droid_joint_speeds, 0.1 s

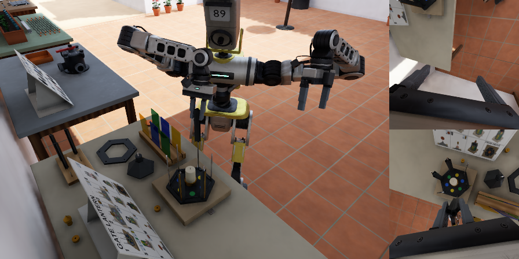R joints 132 23 -102 110 -69 83 93, 385 -47 336, 29 -4 -96, -17 -98 -1, 25. L joints 154 78 -110 119 -73 104 -94, 347 340 402, 39 0 -92, -65 71 -28, 110. Torso joints 357. Base. Camera 1136 116 873, -77 -18 -62, -21 98 -1

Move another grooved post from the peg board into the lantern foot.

[-0.04, 0.03, -0.03, 0.07, -0.06, -0.04, 0.04, 1.00, -0.01, 0.01, -0.01, -0.01, -0.01, 0.00, -0.01, 0.00, 0.000, 0.000, 0.000, 0.00]
